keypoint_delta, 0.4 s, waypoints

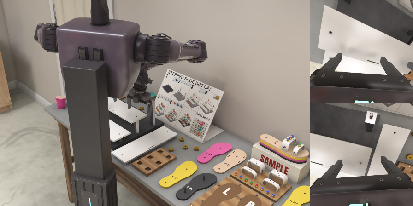R -78 947 1669, -5 99 14, 88 11 -47, 110. L -268 940 1795, 10 99 -6, 87 -12 -48, 110. Base. Camera 1106, 0 48 88, 100 -1 0

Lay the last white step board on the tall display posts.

R551502500475502437506499540 L545509379517503566485499457 B500500500
